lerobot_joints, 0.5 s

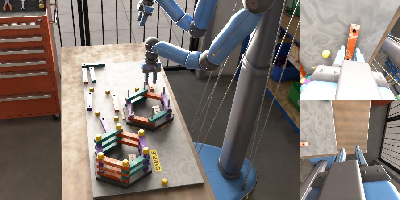R joints 35 3 127 0 -114 -45, 397 -438 1114, 24 -16 -96, 15 -97 20, 32. L joints -47 18 72 0 -91 -42, 396 -129 919, 0 0 -100, -100 -1 0, 32. Torso joints 845. Base. Camera 743 1385 2020, -18 -76 -62, -98 19 4
{"right_j1.pos": 35.2, "right_j2.pos": 3.5, "right_j3.pos": 127.2, "right_j4.pos": 0.3, "right_j5.pos": -114.1, "right_j6.pos": -45.1, "right_grip.pos": 34, "left_j1.pos": -47.5, "left_j2.pos": 18.5, "left_j3.pos": 72.0, "left_j4.pos": 0.0, "left_j5.pos": -90.6, "left_j6.pos": -42.2, "left_grip.pos": 34, "t1.pos": 845.0, "forward.pos": 0.0, "left.pos": 0.0, "turn_left.pos": 0.0}

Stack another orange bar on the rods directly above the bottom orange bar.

{"right_j1.pos": 35.2, "right_j2.pos": 3.5, "right_j3.pos": 127.2, "right_j4.pos": 0.3, "right_j5.pos": -114.1, "right_j6.pos": -45.1, "right_grip.pos": 34, "left_j1.pos": -47.5, "left_j2.pos": 18.5, "left_j3.pos": 69.6, "left_j4.pos": 0.0, "left_j5.pos": -88.2, "left_j6.pos": -42.2, "left_grip.pos": 0, "t1.pos": 845.0, "forward.pos": -0.1, "left.pos": 0.2, "turn_left.pos": 0.0}
